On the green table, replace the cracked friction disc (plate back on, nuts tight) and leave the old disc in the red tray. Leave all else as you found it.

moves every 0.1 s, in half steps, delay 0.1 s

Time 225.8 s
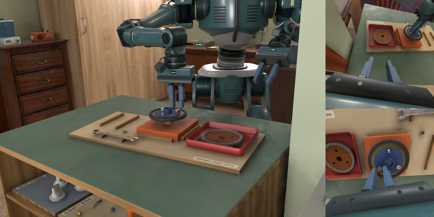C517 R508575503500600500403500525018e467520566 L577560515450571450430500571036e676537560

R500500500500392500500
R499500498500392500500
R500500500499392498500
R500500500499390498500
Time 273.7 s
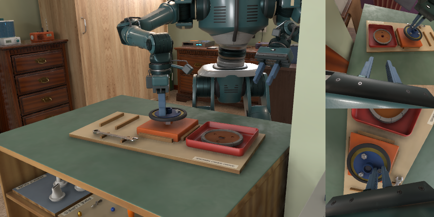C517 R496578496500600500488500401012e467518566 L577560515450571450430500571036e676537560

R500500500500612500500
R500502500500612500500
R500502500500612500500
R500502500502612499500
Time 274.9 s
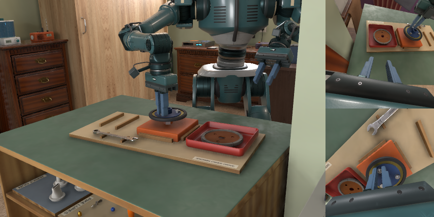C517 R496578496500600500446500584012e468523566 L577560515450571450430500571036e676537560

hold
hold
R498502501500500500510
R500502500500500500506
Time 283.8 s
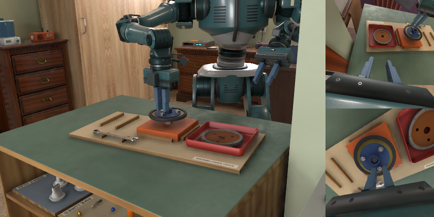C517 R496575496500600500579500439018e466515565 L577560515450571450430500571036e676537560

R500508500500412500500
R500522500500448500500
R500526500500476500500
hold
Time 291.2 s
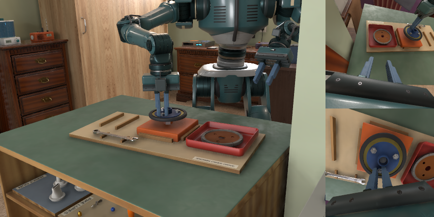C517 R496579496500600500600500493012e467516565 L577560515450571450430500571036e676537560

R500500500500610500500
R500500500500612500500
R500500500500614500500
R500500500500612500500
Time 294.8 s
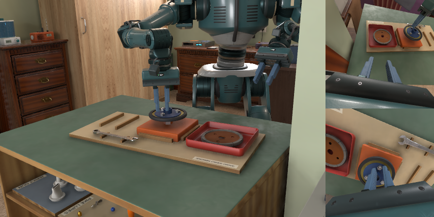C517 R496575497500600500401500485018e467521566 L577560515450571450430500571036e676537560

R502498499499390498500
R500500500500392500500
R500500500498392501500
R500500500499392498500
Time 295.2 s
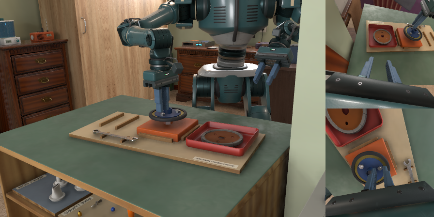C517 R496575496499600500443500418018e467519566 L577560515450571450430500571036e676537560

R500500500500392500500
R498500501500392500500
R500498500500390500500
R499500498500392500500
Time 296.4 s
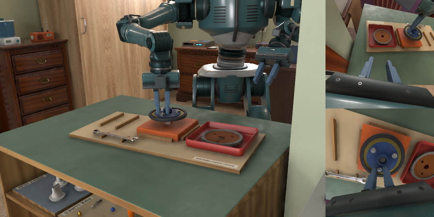C517 R496578496500600500600500498018e466515565 L577560515450571450430500571036e676537560

hold
R500500500
R500500500500500500489
hold
hold
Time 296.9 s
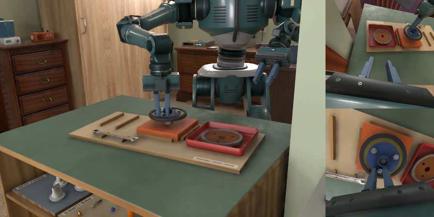C517 R496579496500600500600500500013e466516565 L577560515450571450430500571036e676537560

hold
R500500500500518500500
R500500500500552500500
R500500500500574500500
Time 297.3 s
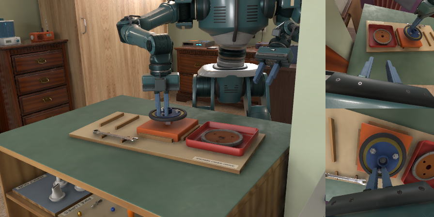C517 R496579496500600500599500490012e466516565 L577560515450571450430500571036e676537560

R500500500500582500500
R500500500502582499500
R500500500502582499500
R500500500500564500500
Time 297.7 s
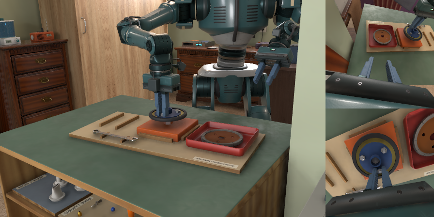C517 R496579496500600500576500435012e467517565 L577560515450571450430500571036e676537560

R500500500500532500500
R500500500500510500500
hold
hold
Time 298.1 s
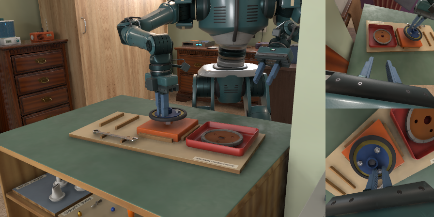C517 R496579496500600500561500421013e467518565 L577560515450571450430500571036e676537560

R500500500500502500510
R500500500500502500505
hold
hold
R500498500
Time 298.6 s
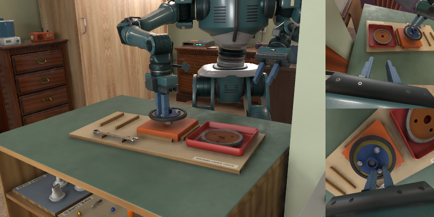C517 R496579496500600500560500420018e467518565 L577560515450571450430500571036e676537560

R500490500
R500482500
R500476500
R493476500498506497509
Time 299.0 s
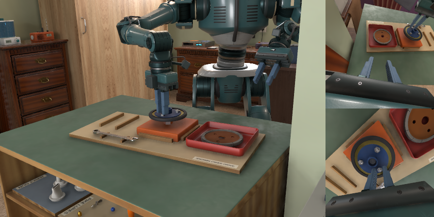C517 R496576496500600500560500420018e466517565 L577560515450571450430500571036e676537560

R481476500496514493500
R468478501495528487500
R451480499493540481500
R434484499491552473500
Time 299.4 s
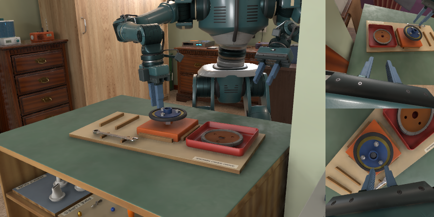C517 R491571496507600496547494412027e463515568 L577560515450571450430500571036e676537560

R423484499491562468500
R417488498493566465500
R417494498495564461500
R417502498499564459500
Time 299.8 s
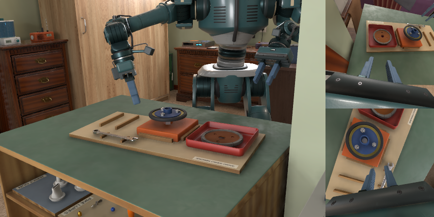C517 R474568496526595483500482402027e454516579 L577560515450571450430500571036e676537560

R417508498502562457500
R423516499503556459500
R433526498504546463500
R450532497503534470500
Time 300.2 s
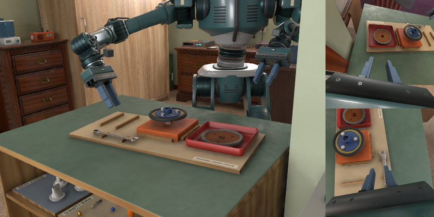C517 R457571496544584469453491412027e451518586 L577560515450571450430500571036e676537560

R469536500502522480500
R484532500501512490500
R493524500
R497514499
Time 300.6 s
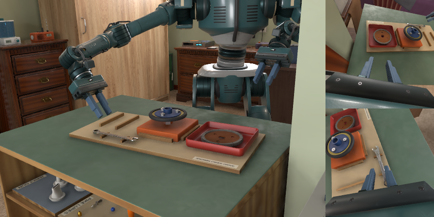C517 R451577495550579463440500420027e453522584 L577560515450571450430500571036e676537560

R500506500501500502500
hold
hold
hold
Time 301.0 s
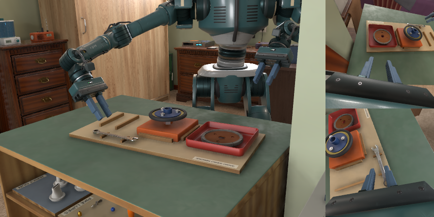C517 R451579495549579463440500420027e454522583 L577560515450571450430500571036e676537560

hold
R503506498
R507512496
R513520490500498500500
R518526487500496500500
R520532486500496500500
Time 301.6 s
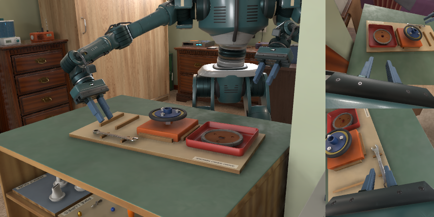C517 R452581494549579464441500419027e455523582 L577560515450571450430500571036e676537560

R518534487500496500500
R516532488500496500500
R511528491
R507524496
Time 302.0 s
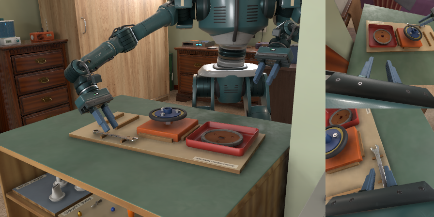C517 R456588492551579465444500417027e460526576 L577560515450571450430500571036e676537560

R503520498500500500500
R502516499
R501508497
hold
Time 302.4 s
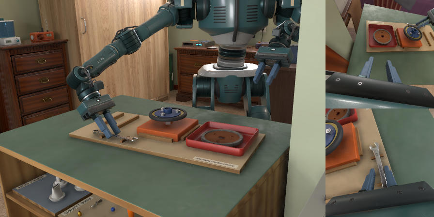C517 R457592491551579465444500417027e464527573 L577560515450571450430500571036e676537560

R502502499
hold
R500500500500500500473
hold
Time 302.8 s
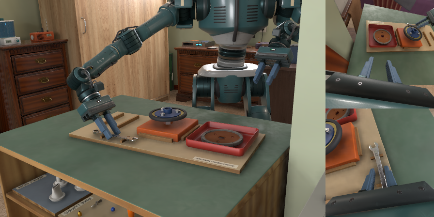C517 R457593491551579465444500417027e464527572 L577560515450571450430500571036e676537560

hold
hold
hold
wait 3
R500496500
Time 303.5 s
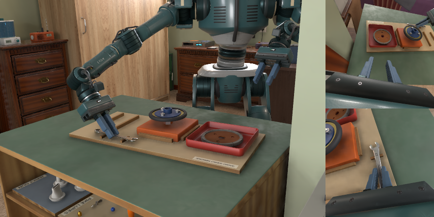C517 R457593491551579465444500417013e464527573 L577560515450571450430500571036e676537560

R500488500
R498470501
R498452501
R501434502
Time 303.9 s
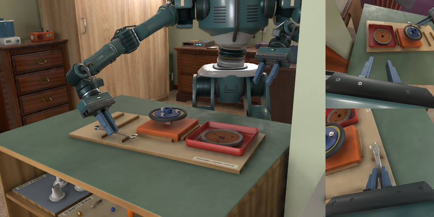C517 R457589491551579465444500417013e462527574 L577560515450571450430500571036e676537560

R506426506
R519434521500498500500
R535450535
R550472552501496502500
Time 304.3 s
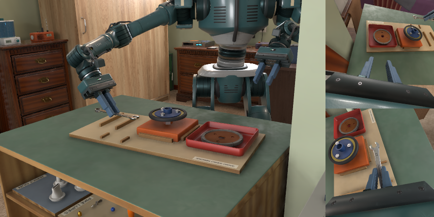C517 R460575494550579466444500417013e454522583 L577560515450571450430500571036e676537560

R560490562
R557504557502496499500
R542512543502496499500
R523518523
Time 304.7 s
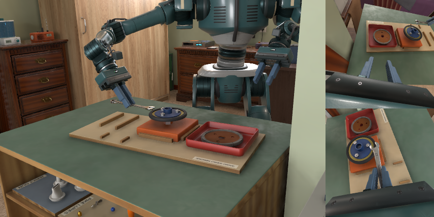C517 R472573506551580467446500416013e446520597 L577560515450571450430500571036e676537560

R511520510
R501516502
R500512500
hold
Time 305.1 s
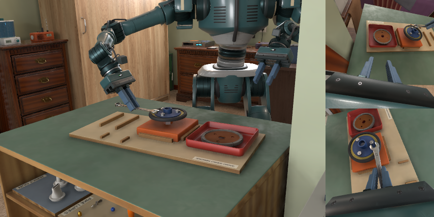C517 R474577508551580468447500415013e446520600 L577560515450571450430500571036e676537560

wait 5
R503502501
R504506500499500498500
R505508501498498497500
R504506500
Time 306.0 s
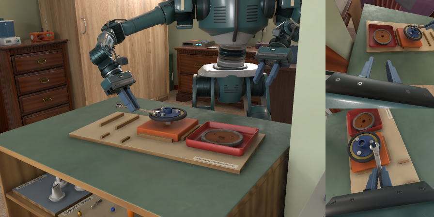C517 R474578508551580468447500415013e446521599 L577560515450571450430500571036e676537560

R507504500
R509502499
R506500499
R505500497
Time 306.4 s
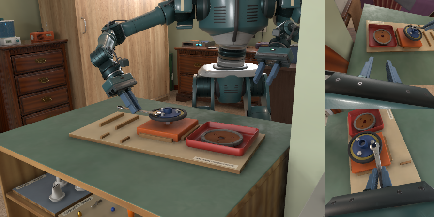C517 R476579508552579468447500415013e446521599 L577560515450571450430500571036e676537560

R504500495
R504500495
hold
R502498499
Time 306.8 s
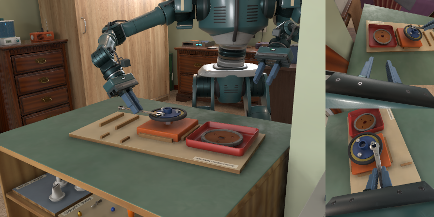C517 R477579507553579468448501415013e447522598 L577560515450571450430500571036e676537560

R503498501
hold
R500500500
hold
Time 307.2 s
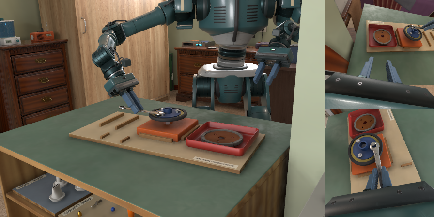C517 R477579507552579468447500415013e446522599 L577560515450571450430500571036e676537560

hold
R503500498
R506498499501500502500
R508498498501502502500
R507496500501504502500
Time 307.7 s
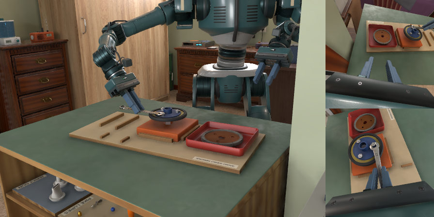C517 R478579507552580468447500415013e447522598 L577560515450571450430500571036e676537560

R509496507501512502500
R509498511501522502500
R511500514500528500500
R512502516499530498500
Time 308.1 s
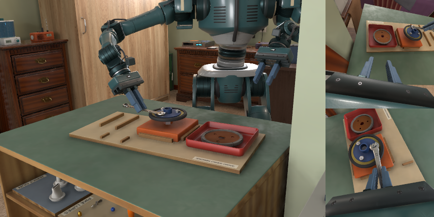C517 R480578508547581463438500421013e445520601 L577560515450571450430500571036e676537560

R515502517499532498500
R516502516502532499500
R515500514502532499500
R517502513502532499500
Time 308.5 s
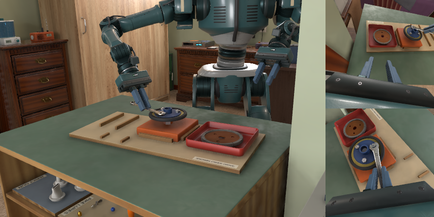C517 R483578512537580453422499437013e443516607 L577560515450571450430500571036e676537560

R519502512501532497500
R519502512501532497500
R521502511502532499500
R520502509502532499500
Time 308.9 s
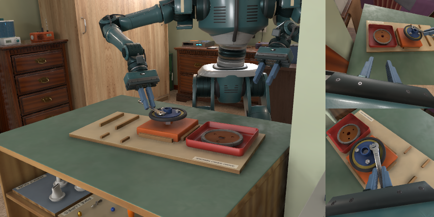C517 R487578514526580446410499456013e442515610 L577560515450571450430500571036e676537560

R518502508501526497500
R513502506501520497500
R508502502
hold
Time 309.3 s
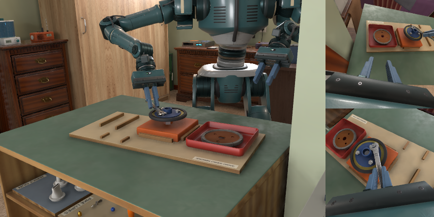C517 R489578516517580442404499470013e442516610 L577560515450571450430500571036e676537560

hold
R499502498502498499500
R495502499502492499500
R493502497502490499500
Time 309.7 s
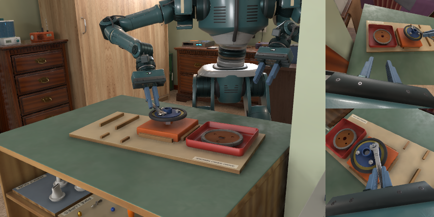C517 R489578516519580443405500469013e442516610 L577560515450571450430500571036e676537560

R493500497500492500500
R494498501
R491496505
R488496507501496502500
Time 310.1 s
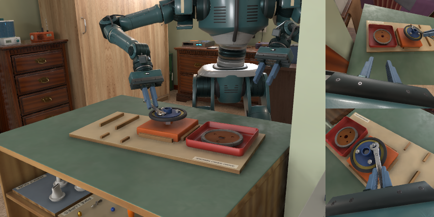C517 R488578516522580444407501464013e442515611 L577560515450571450430500571036e676537560

R482496508501490502500
R470496501500476500500
R462496490500462500500
R462496479500452500500
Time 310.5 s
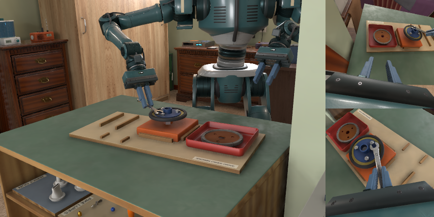C517 R483578517529580448412500452013e441513613 L577560515450571450430500571036e676537560

R467498471498446501500
R470498465498442501500
R472498456500438500500
R477500453499436498500
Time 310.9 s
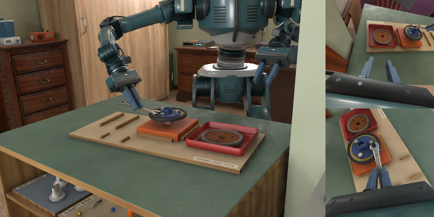C517 R475577510547581464438500421013e443517605 L577560515450571450430500571036e676537560

R482502455497438499500
R488500461498448501500
R494500471499462503500
R497502483499478503500
